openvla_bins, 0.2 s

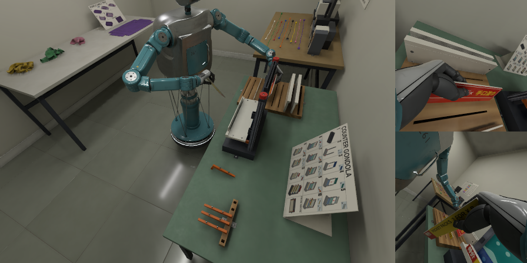R 84 -316 1138, 51 21 83, 56 -82 -14, 0, tips 15 38 124, 24 53 125, 6 52 125. L 565 -371 1332, -45 87 -18, -88 -47 -3, 0, tips 15 -39 124, 24 -53 126, 7 -54 125. Base. Camera 1600, -5 -67 -74

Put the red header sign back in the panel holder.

128 128 128 128 128 128 0 128 128 128 128 128 128 128 128 128 130 133 133 129 124 131 0 128 128 128 128 128 128 128 128 128 128 128 128
